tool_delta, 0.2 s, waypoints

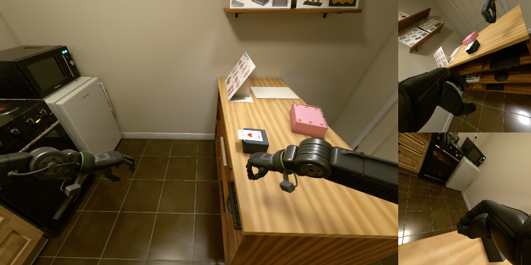R 175 442 317, -5 100 5, -68 -7 73, 0, tips 13 35 105, 20 42 105, 5 42 105, -8 35 51, -18 34 46. L -248 442 326, 15 98 14, -71 21 -67, 35, tips 13 -16 105, 20 -63 105, 5 -64 105, -8 -34 56, -18 -33 50. Base. Head -4 39. Camera 1437, 0 63 78, 100 0 0

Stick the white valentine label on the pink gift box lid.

R483514502491497512500t500496500i501506501m500506500r500500501l500500501 L500500500500500500501t500500500i500500500m500500500r500500500l501500500 B500500500
